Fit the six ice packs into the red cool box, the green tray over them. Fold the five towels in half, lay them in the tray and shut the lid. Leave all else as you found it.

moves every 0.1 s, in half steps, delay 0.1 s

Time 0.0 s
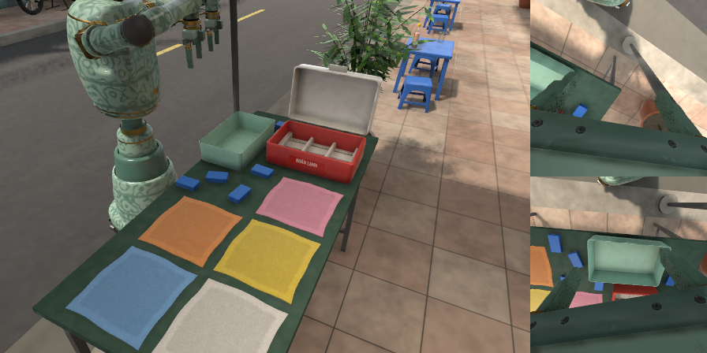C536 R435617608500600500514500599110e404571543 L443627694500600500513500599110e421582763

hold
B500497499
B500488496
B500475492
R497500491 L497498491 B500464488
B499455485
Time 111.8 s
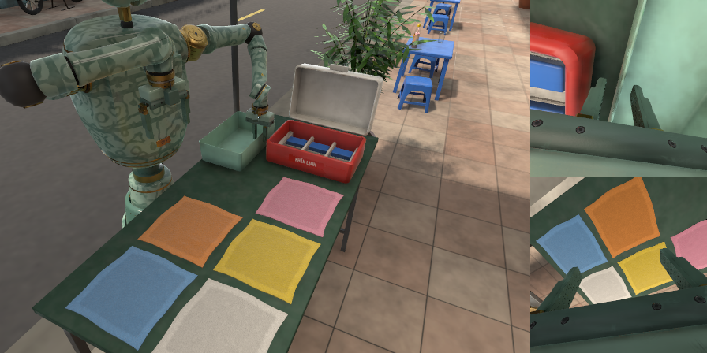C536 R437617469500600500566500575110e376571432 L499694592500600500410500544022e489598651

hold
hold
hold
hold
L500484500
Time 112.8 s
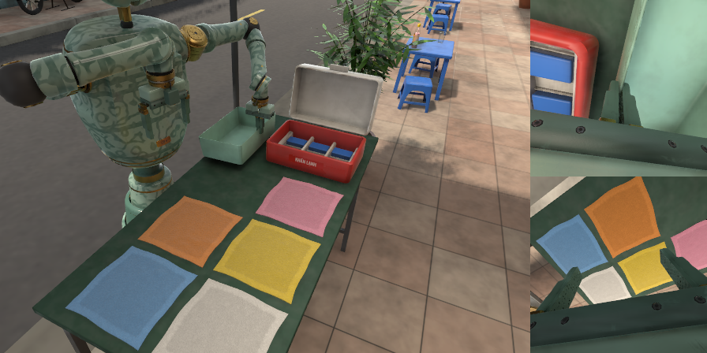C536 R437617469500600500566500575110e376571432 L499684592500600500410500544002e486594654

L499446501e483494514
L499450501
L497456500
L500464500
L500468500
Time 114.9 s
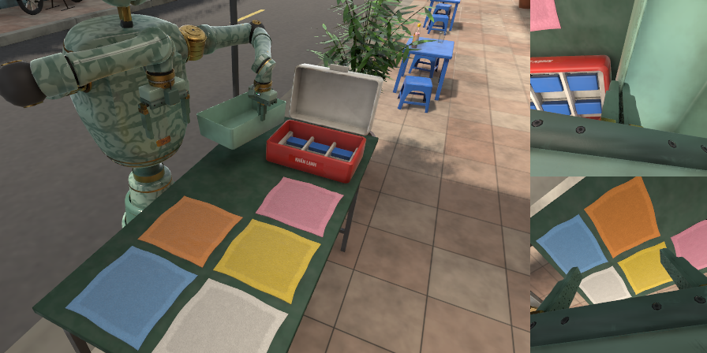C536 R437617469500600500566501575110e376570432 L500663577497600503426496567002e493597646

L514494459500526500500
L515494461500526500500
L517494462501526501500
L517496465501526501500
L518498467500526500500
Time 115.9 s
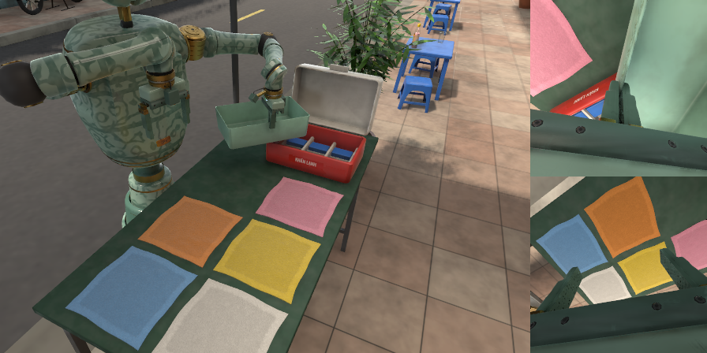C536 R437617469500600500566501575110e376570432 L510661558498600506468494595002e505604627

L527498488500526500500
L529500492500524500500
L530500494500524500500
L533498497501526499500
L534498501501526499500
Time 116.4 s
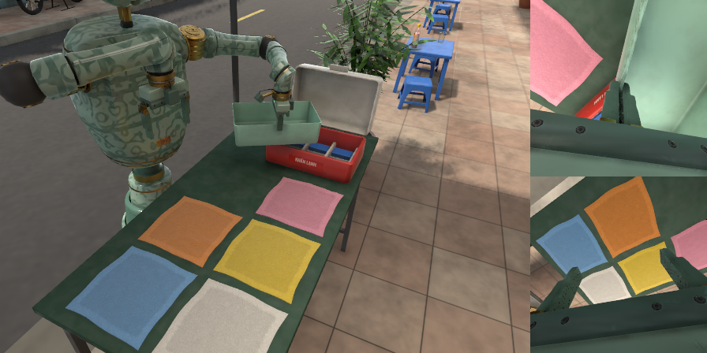C536 R437617469500600500566500575110e376570432 L518661554499600505492495600002e506605623

L534500504501526499500
L535500505500526500500
L537498507501526501500
L538498508503526500500
L538500508501526499500
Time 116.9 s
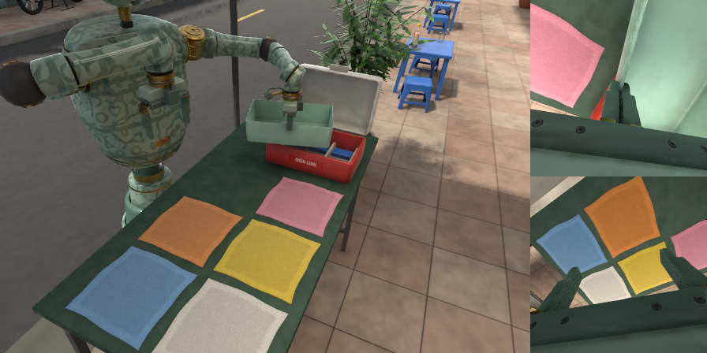C536 R437617469500600500566500575110e376570432 L528662555500600505517495598002e507606622

L539502510501524499500
L544504511501522499500
L545506513500520500500
L543508514500516500500
L541510514501510499500
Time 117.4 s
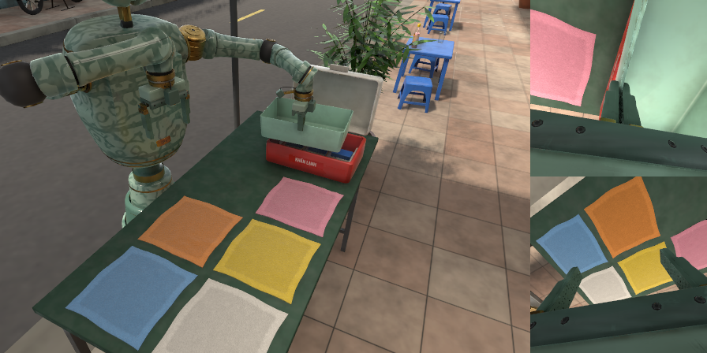C536 R437617469500600500566500575110e376570432 L539663558501600505539495592002e507608620

L536508512501506499500
L527506511501504499500
L514504506
hold
hold
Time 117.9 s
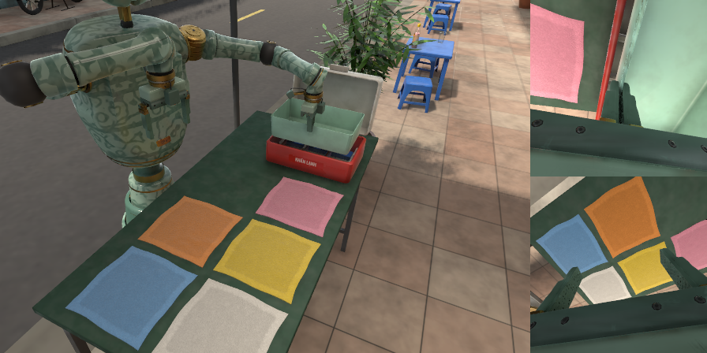C536 R437617469500600500566500575110e376570432 L547665560502600505544494589002e507609619

hold
L500506500501500499500
L501514499
L501520499
L500520500
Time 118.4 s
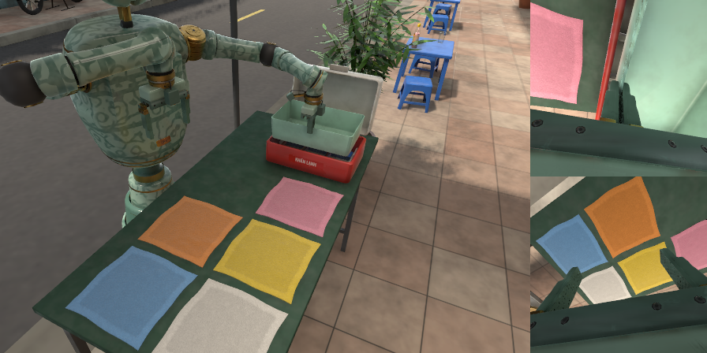C536 R437617469500600500566500575110e376570432 L548668560502600506544494589002e507610618

L500518500
L499518501
L499516501
L500512500
L500506500
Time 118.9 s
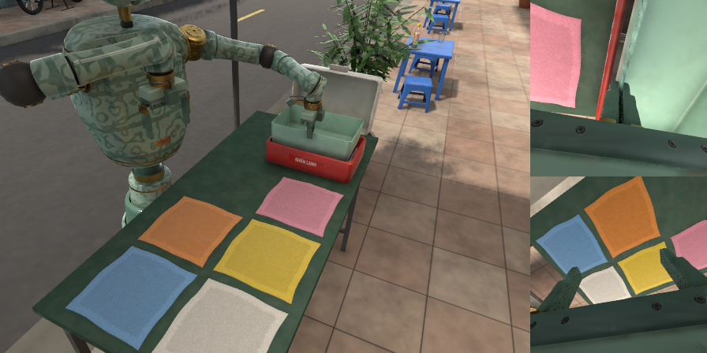C536 R437617469500600500566500575110e376570432 L548673560502600506544494589002e507612618

hold
hold
hold
L499506501
L499516501
L500522500
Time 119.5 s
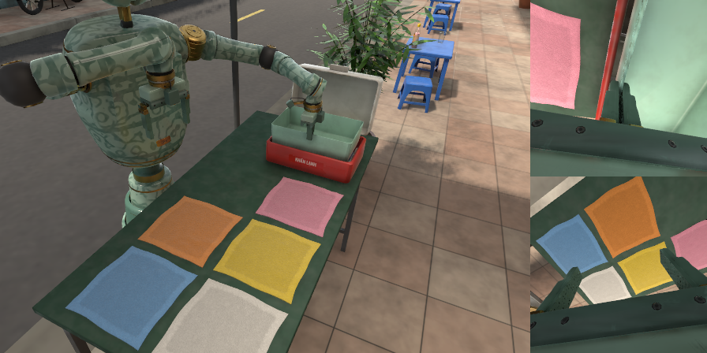C536 R437617469500600500566500575110e376570432 L548675560502600505544494589002e507613617

L500522500
L497522500
L497520500
L499514499497500500500
L500510500
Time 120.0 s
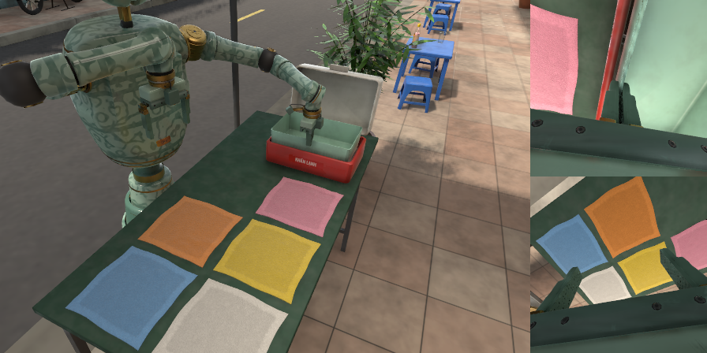C536 R437617469500600500566500575110e376570432 L548681560502600505544494589002e506615617

L499506501499500501500
L499504499499500501500
hold
hold
hold
L499500501497500500524
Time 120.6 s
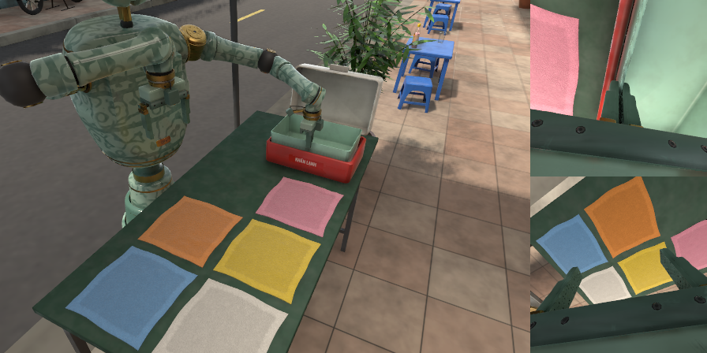C536 R437617469500600500566500575110e376570432 L548683559502600504544496590002e506616617

hold
L499498501499500501500
L500498500
hold
hold
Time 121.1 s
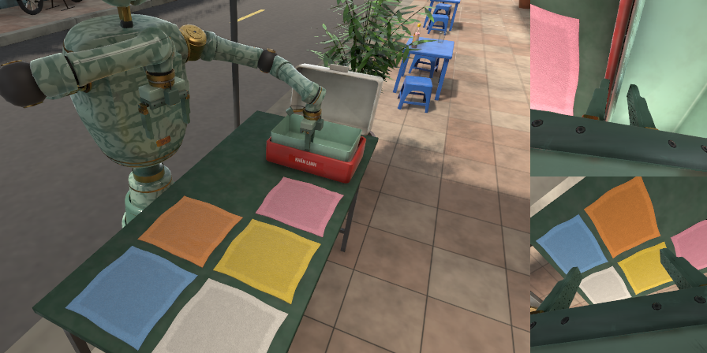C536 R437617469500600500566500575110e376570432 L548683560501600503544497590026e506616617

hold
L499478501
L497456500497500500500
L497438497496502501500
L492430491497506503500
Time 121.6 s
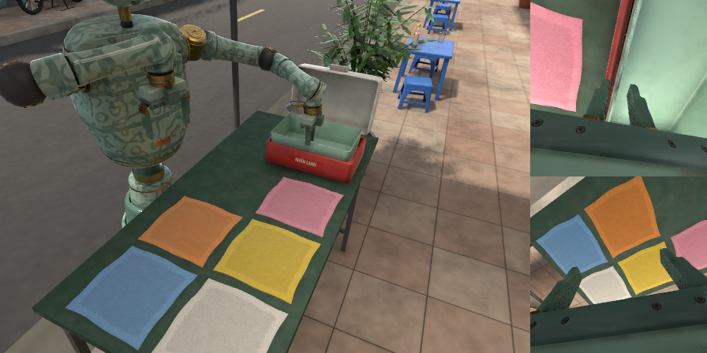C536 R437617469500600500566500575110e376570432 L547677559501600501544498590026e506614618

L478438474499516501500
L466452455499528501500
L460464447500532500500
L460470447501532501500
L459474445501534501500
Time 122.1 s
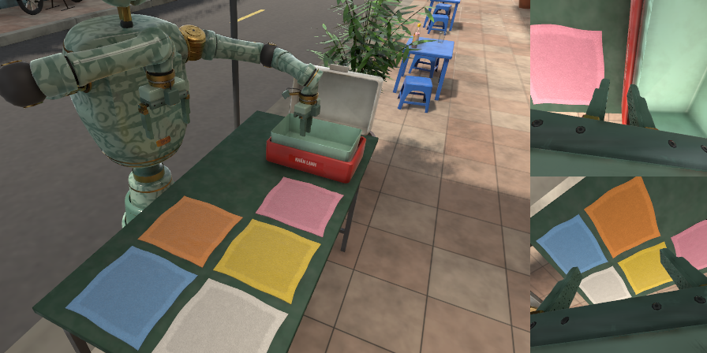C536 R437617469500600500566501575110e376570432 L540663550500600500562500579026e508610616

L460474447500534500500
L463476452500530500500
L467478457500526500500
L473482462500522500500
L475484468500520500500
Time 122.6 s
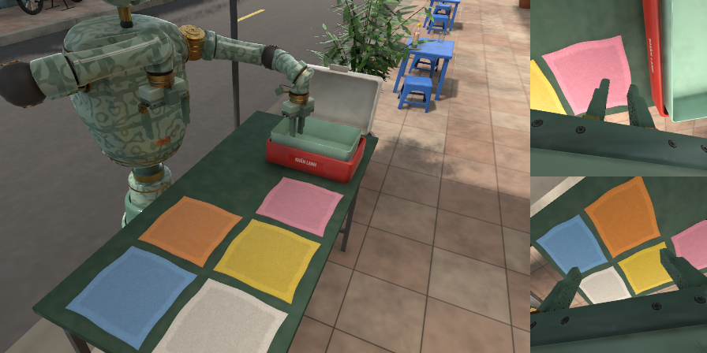C536 R437617469500600500566501575110e376570432 L531657537500600500581500559026e510609607

L479486475499516501500
L485488481500512500500
L492492488500506500500
hold
hold
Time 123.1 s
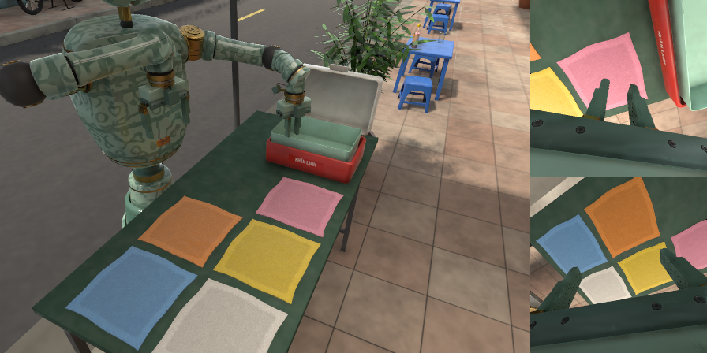C536 R437617469500600500566500575110e376570432 L527654531500600500587500549026e511608602

B500500501
L499500501 B502501510
B505504527
B508506544
B510507556
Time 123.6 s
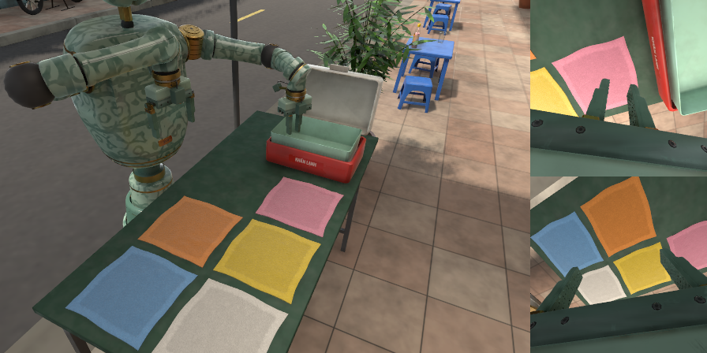C536 R443617472500600500562500578110e382570432 L529654539500600500584500554026e510608606

B510508561
B510508558
B508507549
B506504533
B503502515
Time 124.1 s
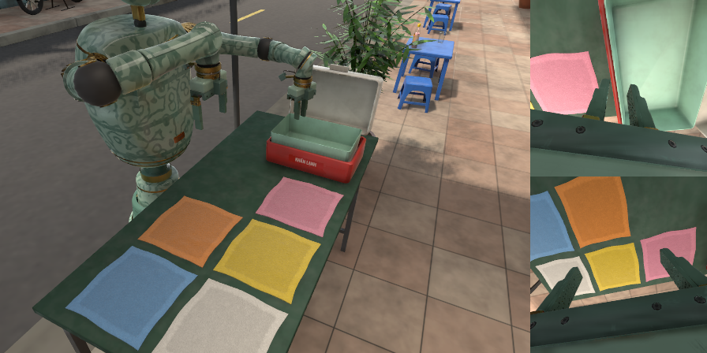C536 R466617486499600500545501589110e414570434 L537655569500600500572500570026e504608631

hold
hold
hold
hold
hold
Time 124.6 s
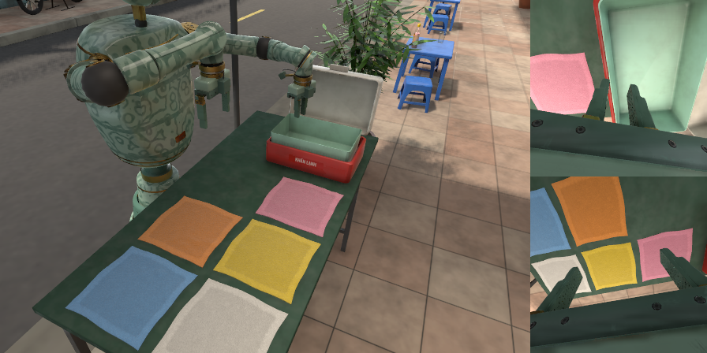C536 R467617487500600500544500590110e418570435 L537654570500600500571500571026e503608634

hold
hold
R504510502500508500460 L497500494500506500514
R513520505500516500460 L493502487500512500500
R518530505500522500460 L491506481500518500500
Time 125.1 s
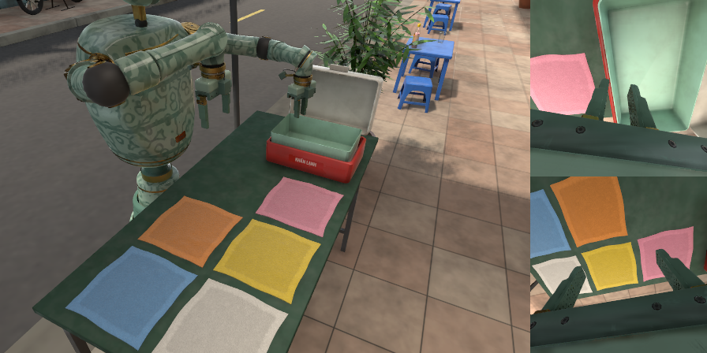C536 R468619487500600500547501588084e419571435 L537655569500600500573500569040e504608633

R523536503500526500470 L489506477500520500500
R525542506500530500500 L488506476500524500500
R527546508500532500500 L488506473500526500500
R528546506501532499500 L487506471500526500500
R528546506501532499500 L488506473500526500500
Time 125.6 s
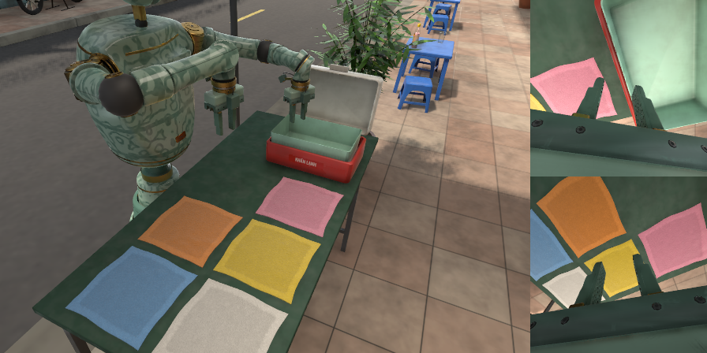C536 R475630488499600500569501573040e424577437 L534656563500600500585500552040e504610629

R528546506500534497500 L487506471500526500500
R528546506499534499500 L488508473500526500500
R528546506500532500500 L485508473500526500500
R528546506500532500500 L485506473500526500500
R527546508501532499500 L487506471500526500500
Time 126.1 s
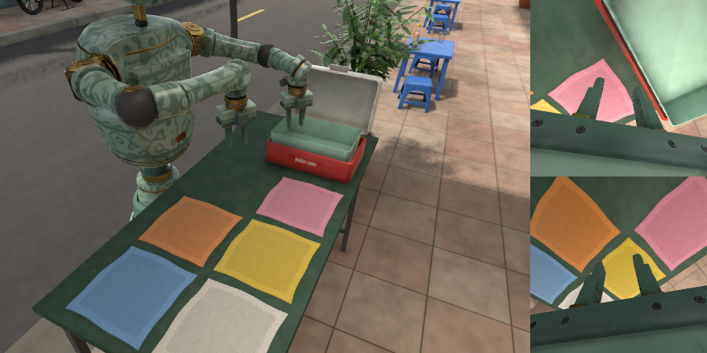C536 R482642490499600500587501549040e430586440 L531659555500600500595500530040e505613623

R528546506501534499500 L488506473500526500500
R527546505500534500500 L488508473500526500500
R528546506499532499500 L488510473500526500500
R527546508499532499500 L487514474500526500500
R527546508501534499500e515542519 L487518474500526500500
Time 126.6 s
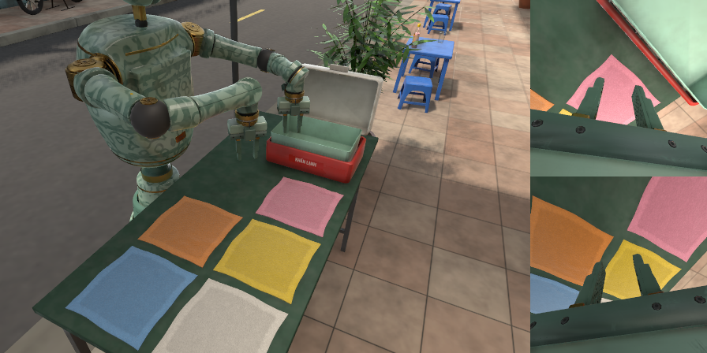C536 R490655491499600500598501520040e435595444 L528661548500600500600500506040e506616617

R528546506501534499500e514544520 L488526476499526499500
R528546506500532500500 L489534477499526499500
R528546506499532499500 L492548483500526500500e485542481
R527550508500532497500 L492560486500524500500
R525556509501532499500 L493566487500522500500
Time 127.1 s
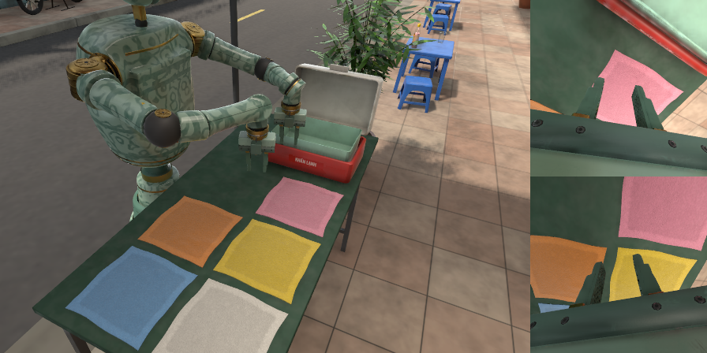C536 R497668493499600500599500489040e439605450 L525671542500600500598500481040e504623611

R522562506500532500500 L495566489500522500500
R515568507500528500500 L493562490500520500500
R510568507499524499500 L495556491499518499500
R506560506500518497500 L496548493499514499500
R503552506501514499500 L497540494500512500500
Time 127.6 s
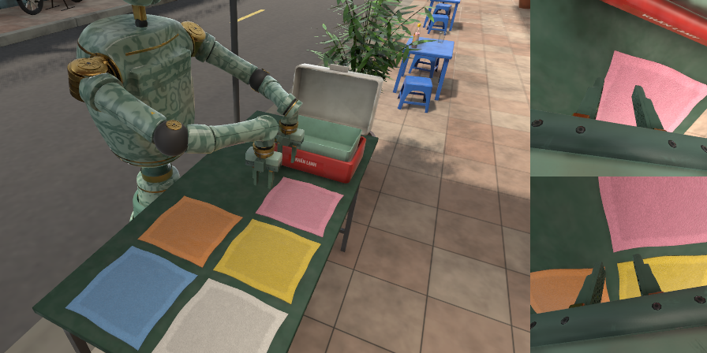C536 R502686495499600500593500464040e442616458 L524688539500600500593500464040e499633607

R503542503500510500500 L497532494500510500500
R503532503500508500500 L496524496500508500500
R500518503 L499514499
L500504500499502499500
hold
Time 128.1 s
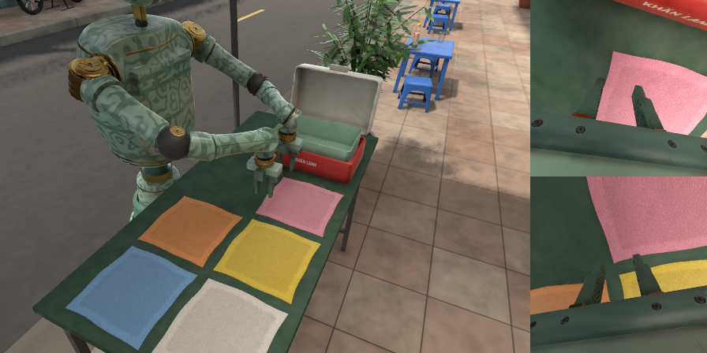C536 R503694495500600500590500457040e442622461 L524694538500600500590501457040e496637605

hold
hold
hold
L499498501
R499498501
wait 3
R501516499 L503516497
